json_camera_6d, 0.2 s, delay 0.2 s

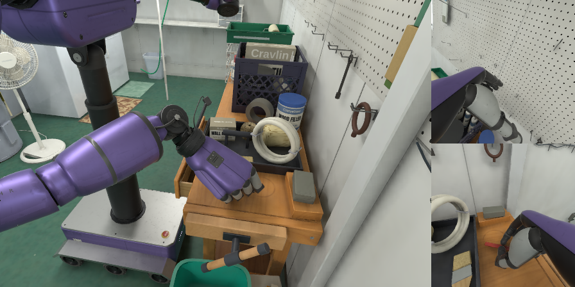R 99 137 817, 35 50 80, 70 43 -57, 0, tips 30 64 196, 32 97 198, 11 76 113, -17 71 101, -38 72 91. L 258 -613 814, 58 80 -18, -74 41 -54, 168, tips 26 19 216, 37 -182 218, 7 -183 219, -22 -184 213, -49 -181 180. Camera 597, 3 -82 -58
{"right": {"position": [0.099, 0.137, 0.817], "rotation": [0.624, -0.755, 0.200, 0.700, 0.427, -0.572], "gripper": 0.000, "thumb": [0.030, 0.064, 0.196], "index": [0.032, 0.097, 0.198], "middle": [0.011, 0.076, 0.113], "ring": [-0.017, 0.071, 0.101], "little": [-0.038, 0.072, 0.091]}, "left": {"position": [0.258, -0.613, 0.814], "rotation": [0.356, -0.445, -0.822, -0.737, 0.408, -0.540], "gripper": 0.168, "thumb": [0.026, 0.019, 0.216], "index": [0.037, -0.182, 0.218], "middle": [0.007, -0.183, 0.219], "ring": [-0.022, -0.184, 0.213], "little": [-0.049, -0.181, 0.180]}}

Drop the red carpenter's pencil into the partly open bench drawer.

{"right": {"position": [0.065, 0.109, 0.807], "rotation": [0.556, -0.801, 0.222, 0.737, 0.351, -0.578], "gripper": 0.000, "thumb": [0.030, 0.068, 0.195], "index": [0.032, 0.095, 0.197], "middle": [0.011, 0.077, 0.116], "ring": [-0.017, 0.073, 0.103], "little": [-0.037, 0.071, 0.093]}, "left": {"position": [0.258, -0.613, 0.815], "rotation": [0.357, -0.445, -0.822, -0.736, 0.408, -0.540], "gripper": 0.168, "thumb": [0.026, 0.019, 0.216], "index": [0.037, -0.182, 0.218], "middle": [0.007, -0.183, 0.219], "ring": [-0.022, -0.184, 0.213], "little": [-0.049, -0.181, 0.180]}}
